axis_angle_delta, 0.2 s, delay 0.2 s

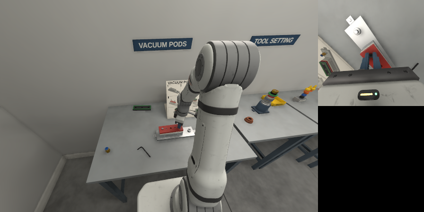R 454 -68 90, 0 0 -100, -85 53 0, 10. Base. Camera 6 138 691, 74 -11 -67, -15 -99 0

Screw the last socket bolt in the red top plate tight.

position: 0.0 0.0 -0.1; rotation: 0.00 0.00 -1.00 49.4; gripper: 0.0
base: 0.0 0.0 0.0
